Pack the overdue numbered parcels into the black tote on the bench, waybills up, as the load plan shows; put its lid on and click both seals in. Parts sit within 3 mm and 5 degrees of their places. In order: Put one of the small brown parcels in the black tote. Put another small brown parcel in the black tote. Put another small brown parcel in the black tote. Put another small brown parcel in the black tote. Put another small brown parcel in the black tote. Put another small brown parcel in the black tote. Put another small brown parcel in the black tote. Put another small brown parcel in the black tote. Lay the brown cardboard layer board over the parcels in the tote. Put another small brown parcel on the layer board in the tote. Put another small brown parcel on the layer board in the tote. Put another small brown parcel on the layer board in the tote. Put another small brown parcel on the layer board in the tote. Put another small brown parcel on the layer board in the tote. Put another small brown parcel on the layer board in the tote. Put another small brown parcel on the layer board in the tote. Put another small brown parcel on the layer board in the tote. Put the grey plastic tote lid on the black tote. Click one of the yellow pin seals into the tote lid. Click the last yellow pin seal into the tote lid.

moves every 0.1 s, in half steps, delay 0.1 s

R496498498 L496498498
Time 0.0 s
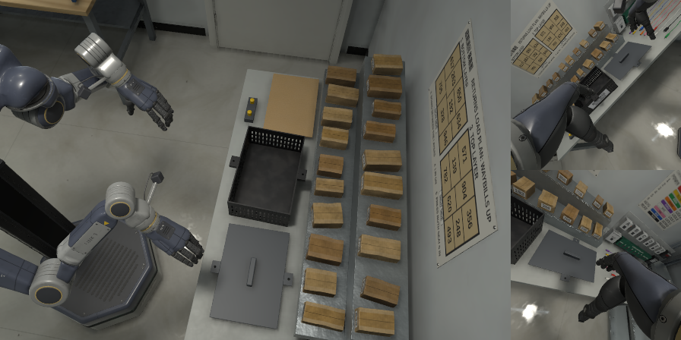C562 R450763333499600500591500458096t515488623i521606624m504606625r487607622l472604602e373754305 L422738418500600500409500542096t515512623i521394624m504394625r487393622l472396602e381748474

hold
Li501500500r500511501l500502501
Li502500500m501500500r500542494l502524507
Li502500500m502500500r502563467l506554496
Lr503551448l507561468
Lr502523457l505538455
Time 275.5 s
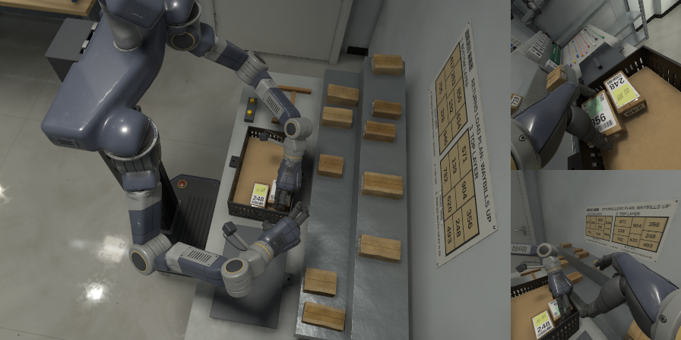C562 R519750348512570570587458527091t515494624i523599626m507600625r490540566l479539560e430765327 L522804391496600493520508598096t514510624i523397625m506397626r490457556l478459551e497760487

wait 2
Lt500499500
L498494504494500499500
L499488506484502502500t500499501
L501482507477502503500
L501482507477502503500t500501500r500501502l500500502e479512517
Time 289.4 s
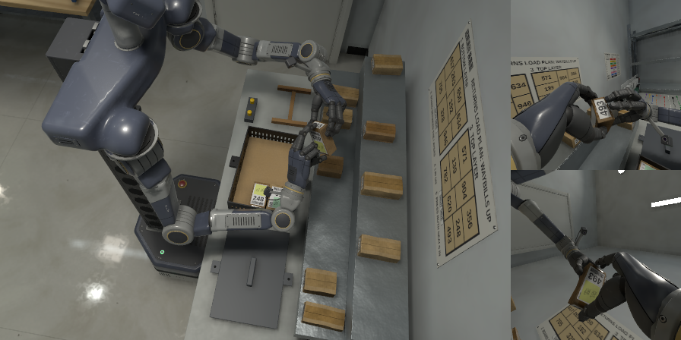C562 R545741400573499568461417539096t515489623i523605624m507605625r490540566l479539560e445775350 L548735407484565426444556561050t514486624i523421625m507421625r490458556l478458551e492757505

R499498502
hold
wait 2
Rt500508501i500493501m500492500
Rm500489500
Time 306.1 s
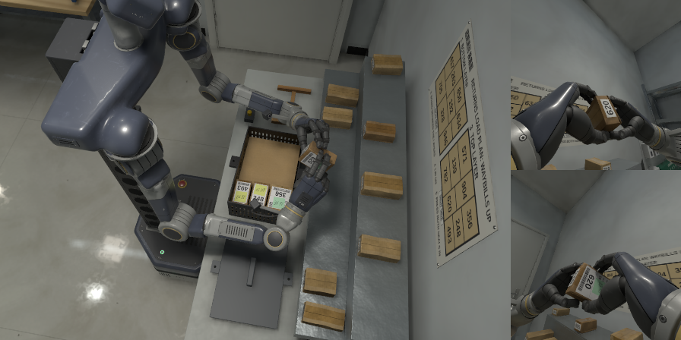C562 R543743384538515591539408499065t515506625i524585625m507586626r490543556l478542551e443777354 L542742393511504401462593500068t514495625i524412626m506412626r490457556l478458551e464778482

Lt500506500i500493500m500493500r500501502l500501501
Lt501506500r500502506l500500503
Lt500503500r500501504l500501503
Lr500501503l501502506
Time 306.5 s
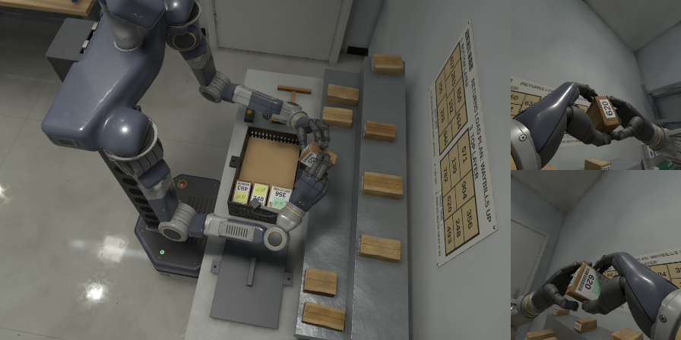C562 R543743384538515591539408499065t515506625i524585625m507586626r490543556l478542551e443777354 L542742393511504401463593500081t515502625i524405626m506405626r490459559l478459553e464778482

Lr500501505
L501500513l500500503
L504502535r500500504l500500502
L509502559e493500516
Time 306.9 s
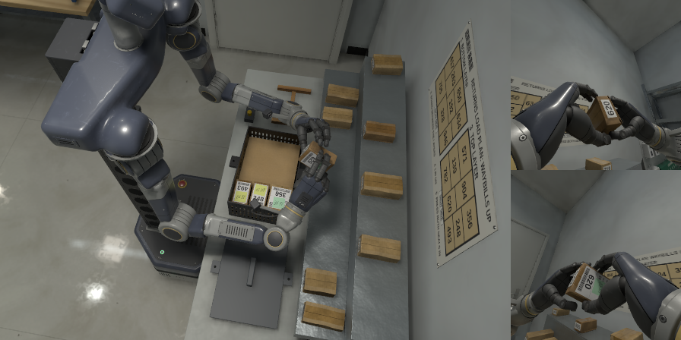C562 R543743384538515591539408499065t515506625i524585625m507586626r490543556l478542551e443777354 L542742395511504401463593500081t515501625i524405626m506405626r490460565l478460558e464778483

R496498498 L514504576
R489504504494496499500 L519508581506500496500
R476514514479492502500 L519516574519502491500
R468524523470490504500 L522520569528504486500
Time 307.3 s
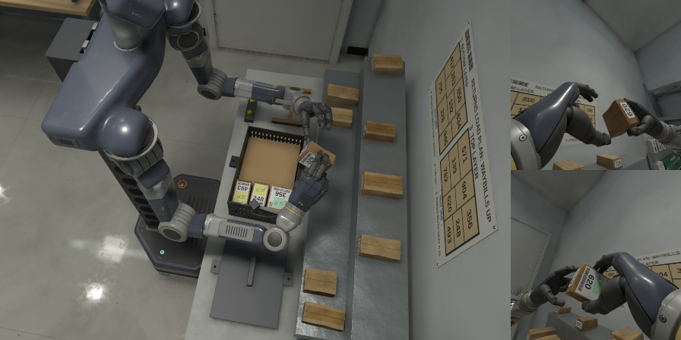C562 R541744385536519591539408504065t515506625i524585625m507586626r490543556l478542551e443776354 L546744411511508401464593503081t515501625i524405626m506405626r490460566l478461559e462778486

R466528527467490505500 L521522566532504483500
R467528529465490504500 L522522564532502482500e535480544
R466528531466490502500 L522520563532502482500
R467528529468490503500e494498489 L522522563532504482500
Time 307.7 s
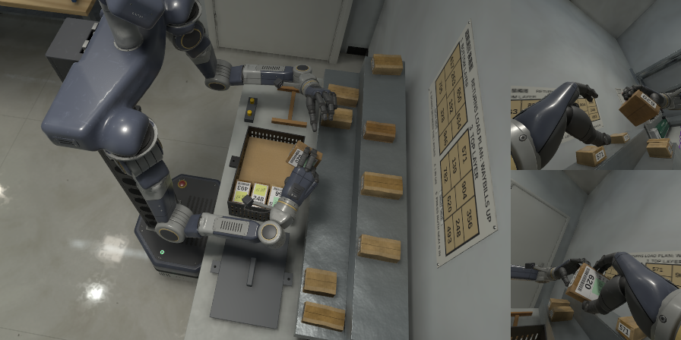C562 R534751391528543586541414530065t515506625i524585625m507586626r490543556l478542551e441777353 L551750425512530405476594526081t515501625i524405626m506405626r490460566l478461559e467775493

R467528529467488505500 L521522562532504482500
R465528528465488504500 L521522562532502482500
R465528528465490504500 L521522562534502482500
R467528529467490505500 L521522560534502482500
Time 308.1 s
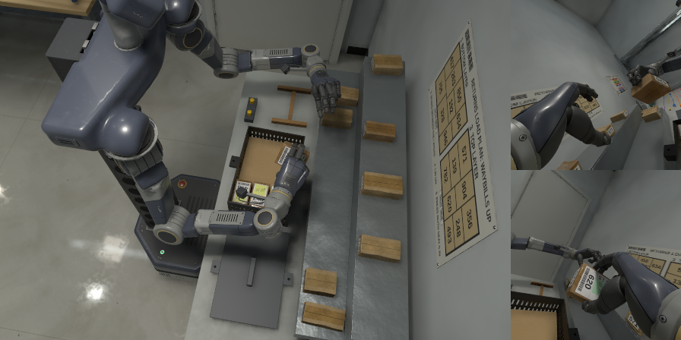C562 R527758397520564574539425554065t515506625i524585625m507586626r490543556l478542551e440777351 L556756440515550415489587549081t515501625i524405626m506405626r490460566l478461559e474770502

R466528531467490505500 L521522560532504482500e528464541
R466530531468488503500 L520522559532504482500
R466530531468488503500 L519522561533502484500
R466530531467490505500 L520524559533502484500
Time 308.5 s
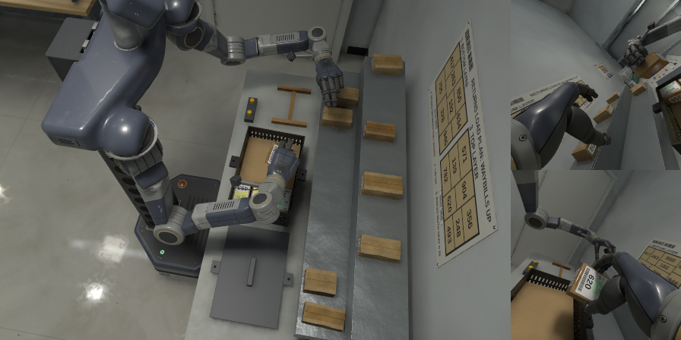C562 R520766403513581557536443573065t515506625i524585625m507586626r490543556l478542551e439776351 L561762454521567429501572569081t515501625i524405626m506405626r490460566l478461559e480763510

R467530529465490504500 L520524559532502482500
R465530528465490504500 L520522557532502482500
R465530530467490505500 L519524557532504482500e514466528
R466530531468490503500 L518524558534504482500
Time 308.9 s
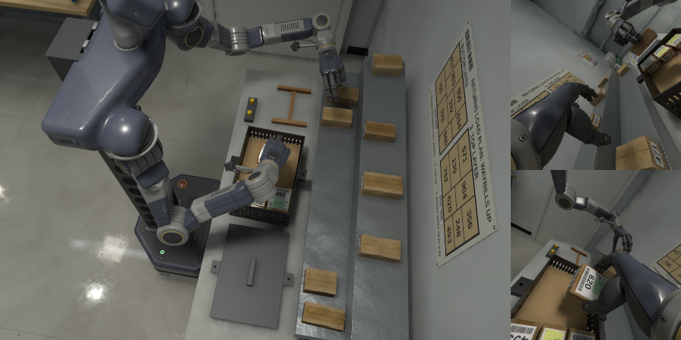C562 R512774408506594535532465588065t515506625i524585625m507586626r490543556l478542551e441776350 L567768468530579447511552584081t515501625i524405626m506405626r490460566l478461559e483757516

R466530531468488503500 L520524559534502482500
R467532529468490503500e527490488 L520524557532502482500
R468538527470492504500e523494493 L520524557532502482500
R469546521477492503500e505500504 L519528555532502483500
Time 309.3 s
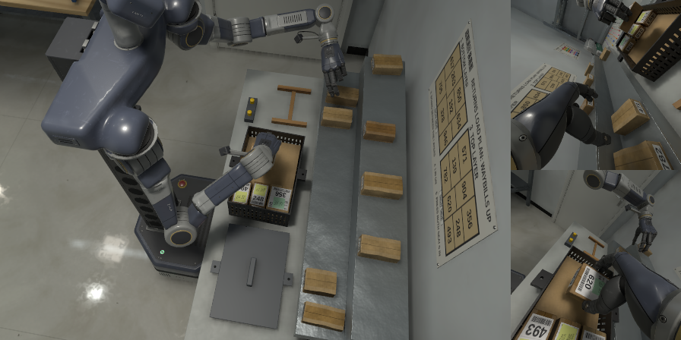C562 R506781414502599511525489596065t515506625i524585625m507586626r490543556l478542551e445774349 L572774482540586467518528594081t515501625i524405626m506405626r490460566l478461559e485751521

R470554513484494502500 L520532553532502483500
R478544505490496502500 L522536543526502485500
R487520501 L526542529520502489500
R496504498 L523538517514500493500
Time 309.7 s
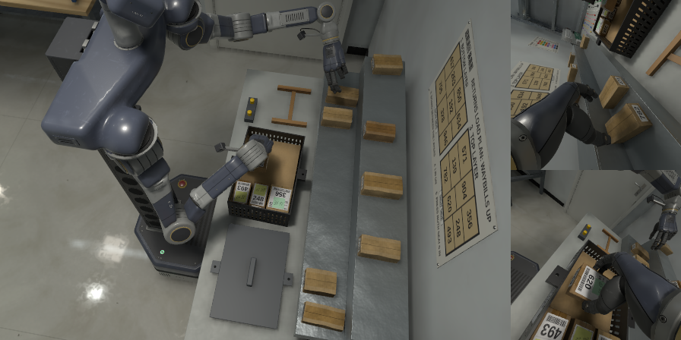C562 R500791417500600500522500598065t515506625i524585625m507586626r490543556l478542551e443776351 L577782493549586484522505597081t515501625i524405626m506405626r490460566l478461559e486748523

L515522507
L504508502503500499500
R496498498
hold
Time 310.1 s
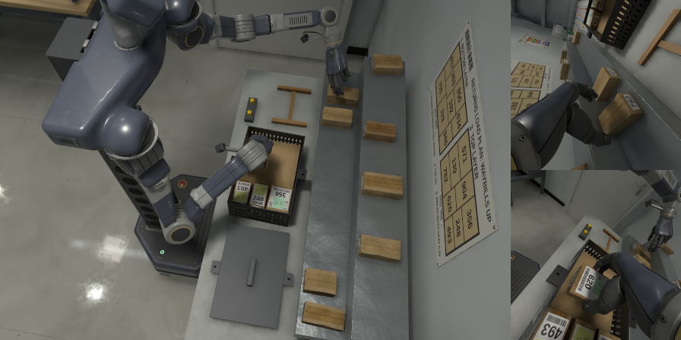C562 R501791417500600500522500598065t515506625i524585625m507586626r490543556l478542551e443776351 L580787495550586489522500598081t515501625i524405626m506405626r490460566l478461559e488747522

hold
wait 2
L499498497
R498500495 L498496495
hold
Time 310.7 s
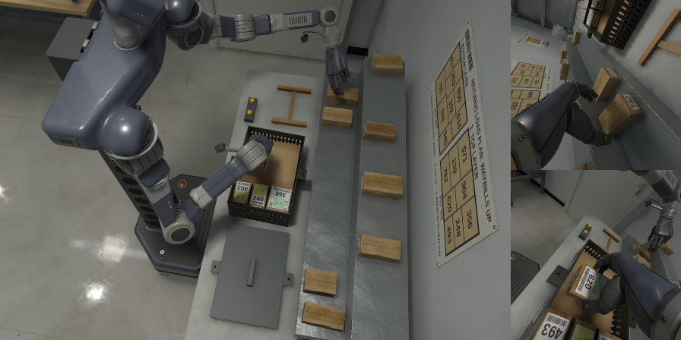C562 R500791417500600500521500598065t515506625i524585625m507586626r490543556l478542551e443776351 L580787495550586489522500598081t515501625i524405626m506405626r490460566l478461559e488747522

Rt502514500i499494500
hold
hold
R490502498499504497500t501516499i499492500
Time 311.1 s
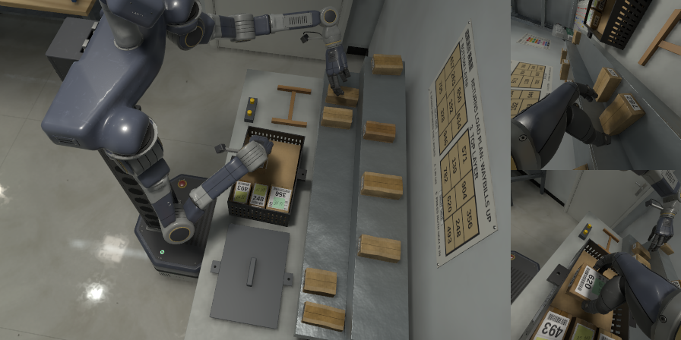C562 R500792416500600500522500598065t516506625i524586625m507586626r490543556l478542551e442776352 L580787495551585489522500598081t515501625i524405626m506405626r490460566l478461559e488747522

R482506496499506497500t500516499m499493499 Lt500495500i500502500m500502499r500500499l501500500
R486516498498504499500i499491500 Lt500498500m500503500r500500501
R495528498 Lt500498500i500501500m500502500r500500501
R499534497m500493499 Lt500492500i500504500m500505500r500500498l500500499
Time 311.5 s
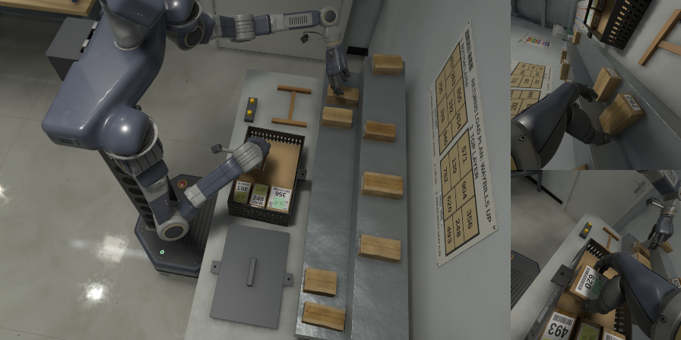C562 R498794416501600499524501597064t516506625i523586626m506586626r490543556l478542551e437778355 L580787495551586489522500598077t515498625i524406626m506407625r490460566l479461559e488747522

R499534497t500516499 Lt500499500i500500499m500501500r500500499l500501500
R496534498 Lt500494500i500503500m500504500r500500499l500500499
R496532500 L498498499t500504500i500499500m500498500r500500501l500500501
R496524498
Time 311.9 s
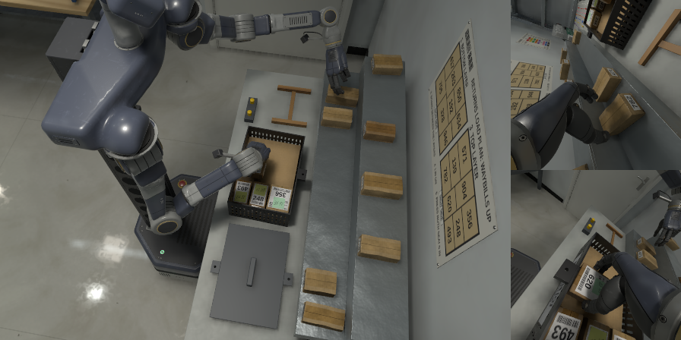C562 R499801416500600499524501597064t516506625i523586626m506586626r490543556l478542551e431779360 L580787495550586489522500598070t515495625i524408625m506410625r490460565l479461559e488747522

R499514497 Lr500500501
hold
hold
R496500498t499516499
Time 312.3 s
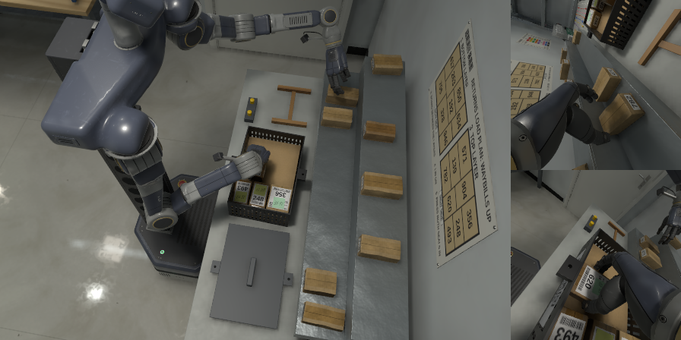C562 R499805416500600499524501597064t516506625i523586626m506586626r490543556l478542551e429780363 L580787495551586489522500598075t515498625i524408625m506408625r490460566l478461559e488747522

hold
hold
Rt500512500i500494500m500494499 L503524497501500498500
Rt500504500i500498500m500498500 L509550495
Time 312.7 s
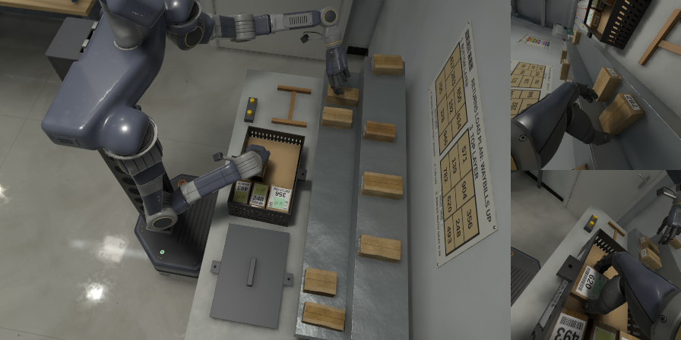C562 R498805416500600499524501597064t515506625i523585626m506586626r490543556l478542551e428780363 L581787495551586489522500598075t515498625i524408625m506408625r490460566l478461560e488747522

Rt500499500i500501500m500501500 L511554494
Rt500498500i500502500m500502500 L511544496
R498496499490498502500t500497500i500503500m500503500 L506530496
R497490501480498506500t500497500i500504500m500504500 L502518496
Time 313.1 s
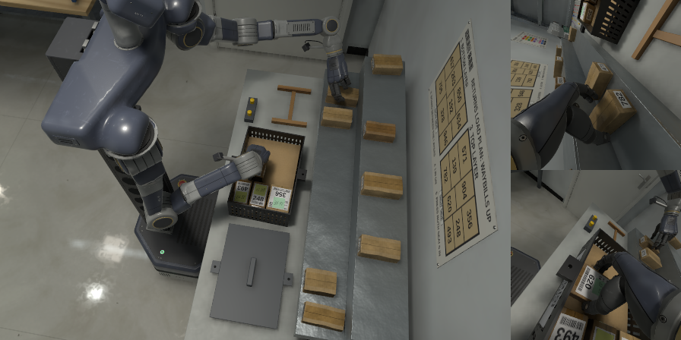C562 R499805416500600499524501597068t515504624i523587626m506587626r490543556l478542551e428780363 L583798494551585489522500598075t515498625i524408625m506408625r490460566l478461560e491749518

R497490503478498505500
R498490504480498504500t500499500m500503500r500499504l501498502 L498500499
R499492502488498503500i500501500l500499503
R497494501495498502500r500498507l500498506
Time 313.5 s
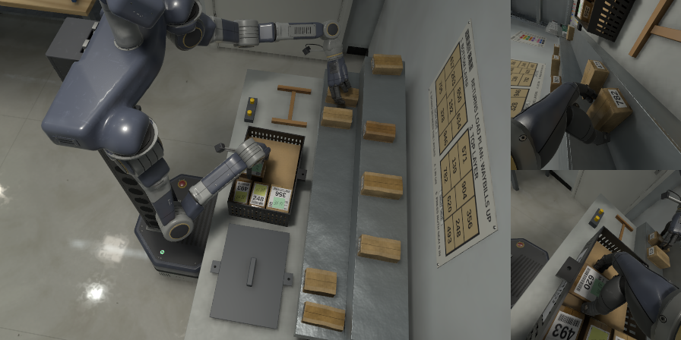C562 R498803416497599483522517596075t515501625i523591626m506591626r490543556l478541552e442776353 L584800494551585489522500598075t515498625i524408625m506408625r490460566l478461560e492749517

R496498498497500501500
Rr500500503l500500503
Rr500500502l501500502
Rr500500502
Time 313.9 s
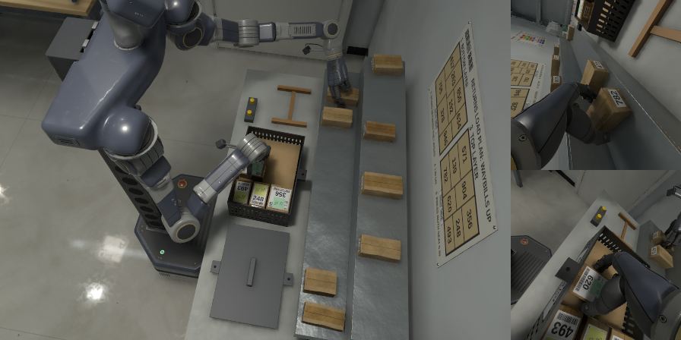C562 R498803416496598480522520596075t515501624i523591626m506592626r490541563l478540558e445775352 L584800494551585489522500598075t515498625i524408625m506408625r490460566l478461560e492749517

Lt500498500i500504500m500504500
R497500492r500500502l500500501 Lt500490500i500512500m500512500
R494500484 Lm500512500
R493500482 Lt500491500i500511500m500511500
R493498482e490502493 Lt500502500i500500499m501500500
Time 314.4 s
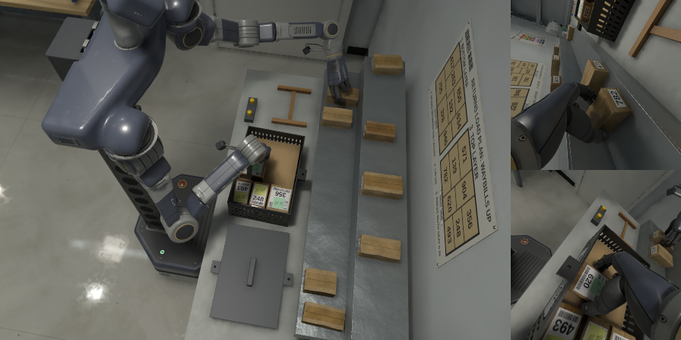C562 R498803415496598481522520596076t515501624i523592626m506592626r490541566l479539559e444776353 L584800494551585489522500598058t515491625i524417626m506417625r490460566l478461560e492749517

R493498486500498500500 Lt500496500i500501500m500501500r500500499l500500499e500496504
R496500489 Lt501489499i499503500m500503499r500500497l501500497
R496500494 Lt501486499i499506500m500506499
Lt501488499m500507498r500500497l501499497
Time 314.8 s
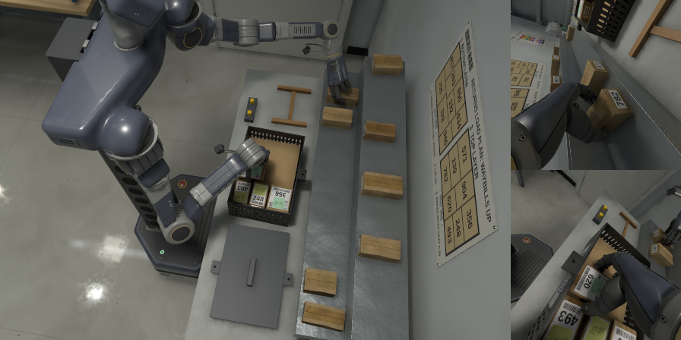C562 R497803412496598481521520596076t515501624i523592626m506593626r490541566l478539559e442776352 L584800494551585489522500598057t515490625i524419625m506419626r490460565l479461558e492749518

Lt500487499i500510499m500510498r500500497l501500498
Ll500500498
Lt500486498r500500497l500500498
Li499508499l500500498
L496496498r500499497l500499498
R498494504 L496482498
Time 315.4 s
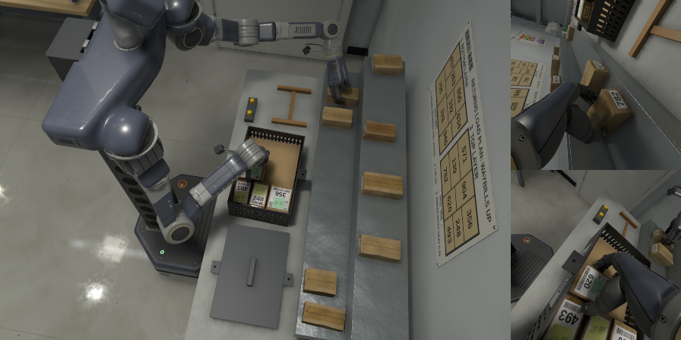C562 R497803412496598481521520596076t515501624i523592626m506593626r490541566l478539559e442776352 L584800494551585489522500598054t515490624i524421625m506421625r490460560l479460554e492749518

R500486509 L493464497
R504466506 L483444494497496503500m500507499r500499498l500499498
R509446500502502501500 L473434488493494510500
R516434494505506502500 L475442478488492517500
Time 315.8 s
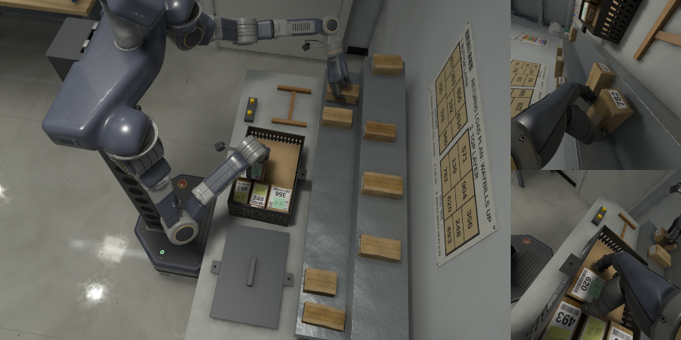C562 R498799413496598480521520596076t515501624i523592626m506593626r490541566l478539559e446775351 L582794494550586488521501598054t515490624i524421625m506421625r490459557l478459552e490749520

R524434486511512505500 L481456465484490521500r499498499e507488503
R531444481514518508500 L487468457482490525500
R532454477517524512500 L488474453481488529500
R533462475521526512500 L486478452480486530500
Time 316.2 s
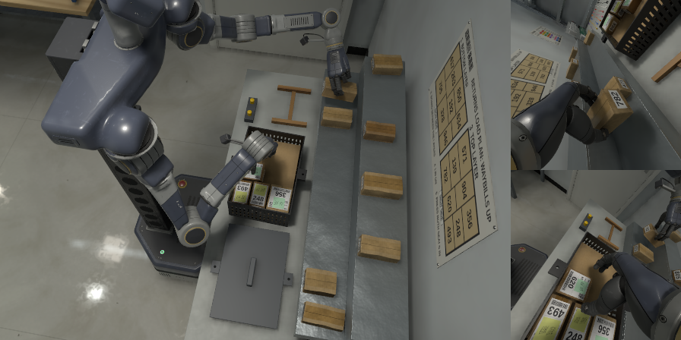C562 R503786411491599488529515595076t515501624i523592626m506593626r490541566l478539559e455771347 L578784487538591482513514598054t515490624i524421625m507421625r490457556l478458551e490747521

R534466473521528512500 L485478454481486529500
R535466472521528512500 L485478454481488529500
R535466472521528512500 L488478453479488528500
R534468473521528512500 L488478453479486528500
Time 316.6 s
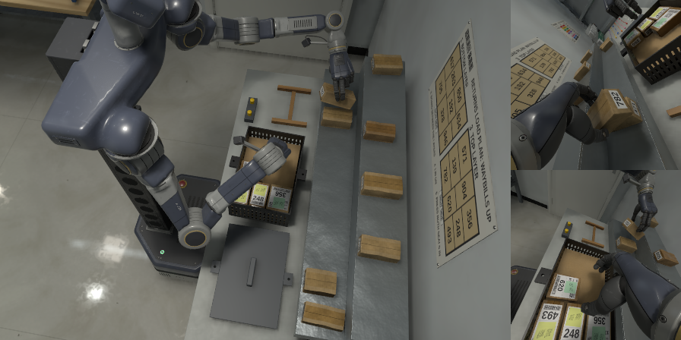C562 R511778406481598506547504588076t515501624i523592626m506593626r490541566l478539559e456770346 L575780477519594471498530595054t515490624i524421625m507421625r490457556l478458551e492747518

R532468473521528512500 L485478454480486530500
R532468473520528513500 L485478454481486529500e504506491
R532468473520530513500 L485480454481486529500
R532468473521530512500 L487480455481486529500
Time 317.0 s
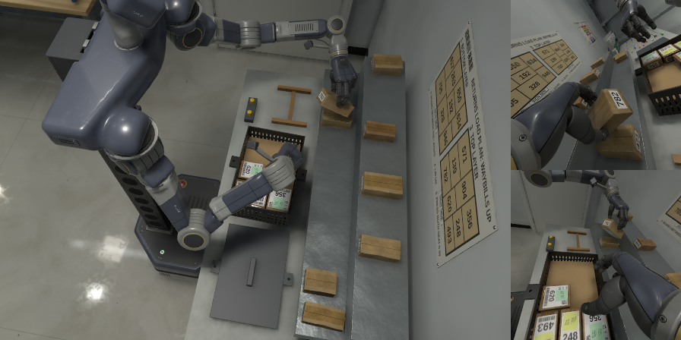C562 R519770402475593526564496576076t515501624i523592626m506593626r490541566l478539559e458769345 L572775466503590457480542588054t515490624i524421625m507421625r490457556l478458551e493749515

R532468473521528512500 L487480455481488529500
R532468473521528512500 L485480454479488528500
R531468474521528512500 L485482454478486530500
R531468474521528512500 L485480454480486530500
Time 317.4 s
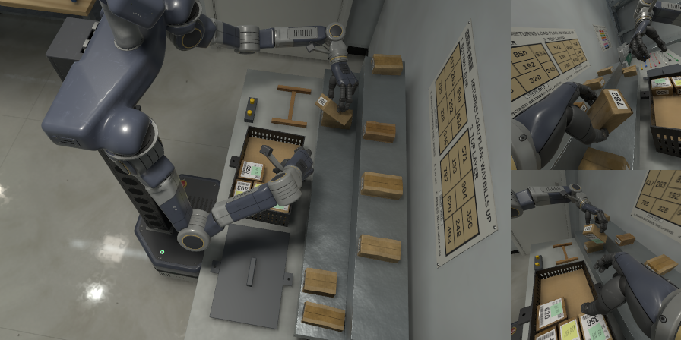C562 R526763397474585546580492559076t515501624i523592626m506593626r490541566l478539559e458768344 L569771456488582444462549579054t514490624i524421625m507421625r490457556l478458551e492752512

R531470474521528512500 L485480456481486529500
R531470474521528512500 L485482456481486529500e487518490
R528468476521528512500 L485482454481486529500e487518490
R530468476521528512500 L485482456481486529500e484522486
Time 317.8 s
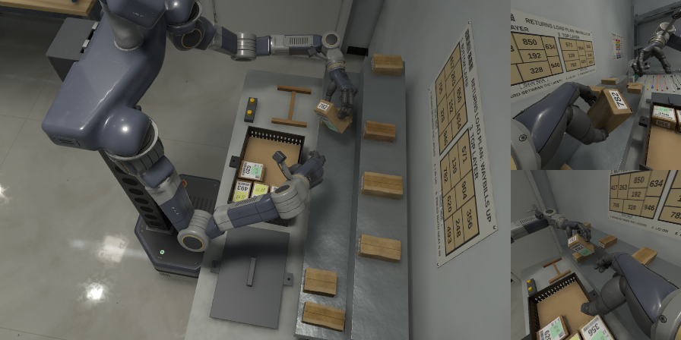C562 R534756392478574564592492539076t515501624i523592626m506593626r490541566l478539559e459767343 L566767445478568430443549566054t514490624i524421625m507421625r490457556l478458551e489757509

R530468476521528512500 L485482456479486528500e481524483
R528470476521528512500 L485484456479486528500
R528470476521528512500e503494493 L484484453480488530500
R530468476521528512500 L484482453480488530500
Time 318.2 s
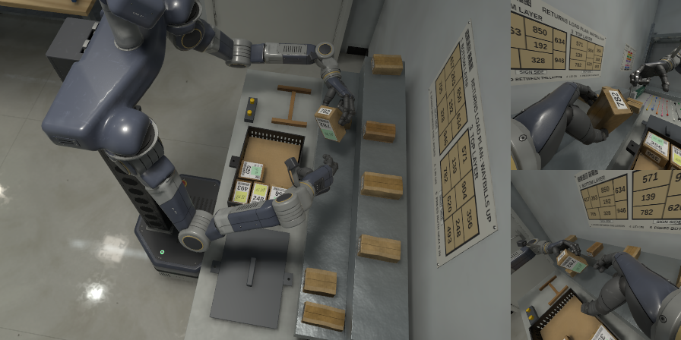C562 R541749387487560579598497518076t515501624i523592626m506593626r490541566l478539559e460767343 L563763435473551418426544552054t514490624i524421625m507421625r490457556l478458551e485763506

R530468476521528512500 L483482455481486529500t502484499m499507498
R528470476521530512500 L483484455481486529500
R525472478519528511500 L483484455481486529500
R514480489512516508500 L482482452479486528500
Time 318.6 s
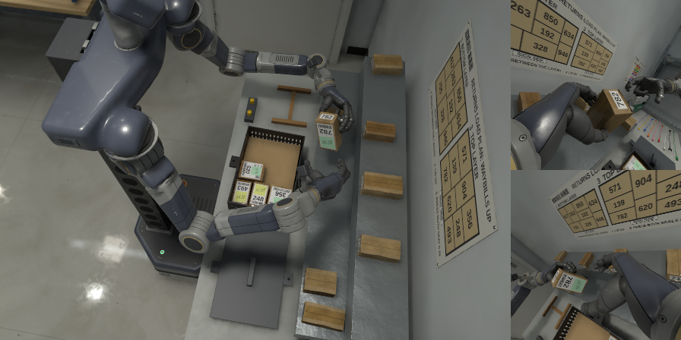C562 R549742382501546589600505497076t515501624i523592626m506593626r490541566l478539559e461766342 L560759425472532409413532538054t514490624i523421625m506421625r490457556l478458551e479768501

R503492497 L482482452479486528500
L483484455480486530500e476516485
L483484455480486530500
L481484454481486529500
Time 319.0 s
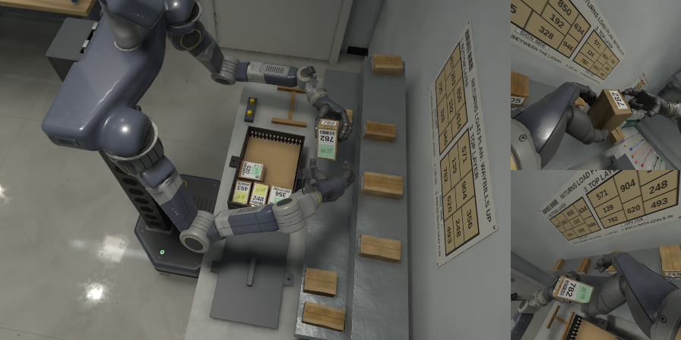C562 R552739381505542591599509490076t515501624i523592626m506593626r490541566l478539559e462766342 L557754414477511403404517524054t514490624i523421625m506421625r490457556l478458551e473772497

L479482453481488529500
L483482455481488529500
L483486460482488525500
L487490475489492515500
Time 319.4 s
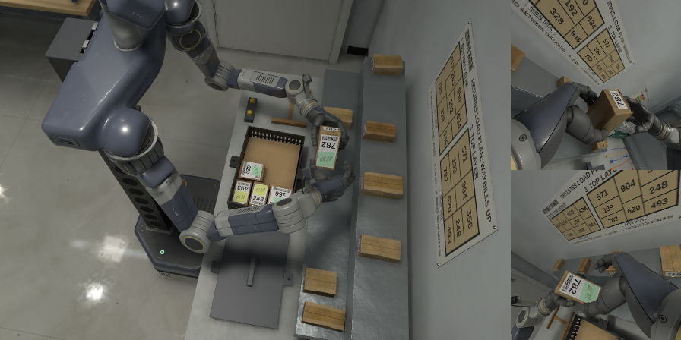C562 R552739381505542591599509490076t515501624i523592626m506593626r490541566l478539559e462766342 L554750404487493401401498514054t514490624i523421625m506421625r490457556l478458551e468775492

L491494490495496506500
L498496499
hold
hold
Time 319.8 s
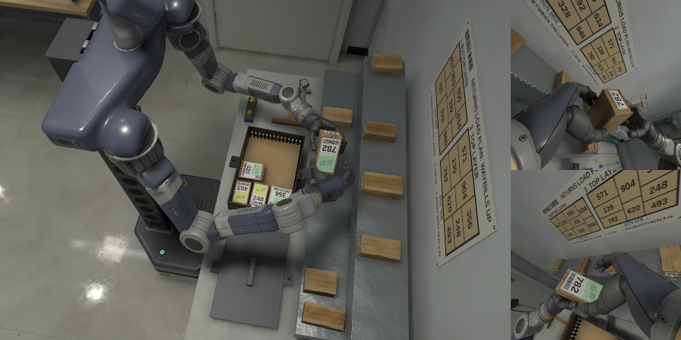C562 R552739381505542591599509490076t515501624i523592626m506593626r490541566l478539559e462766342 L553749400492486401401491510054t514490624i523421625m506421625r490457556l478458551e466776491

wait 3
R497498503 L497498503
R498498505 L496500505
hold
hold
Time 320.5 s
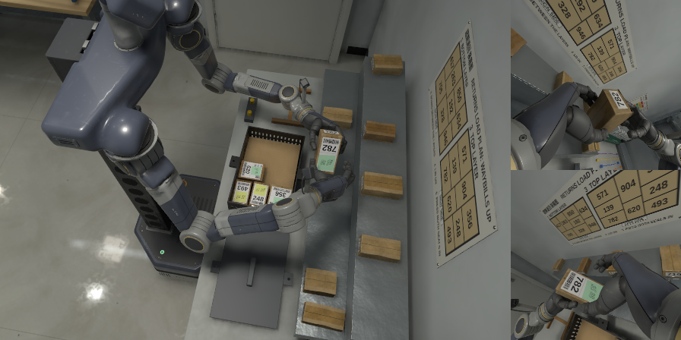C562 R552739381505542591599509490076t515501624i523592626m506593626r490541566l478539559e462766342 L553749400492487401401491510054t514490624i523421625m506421625r490457556l478458551e466776491

hold
R497512521505500498500 Lt502485499i500507499m500506499
R498524543510500498500
R499524546507500499500 Lt502487499i500506499
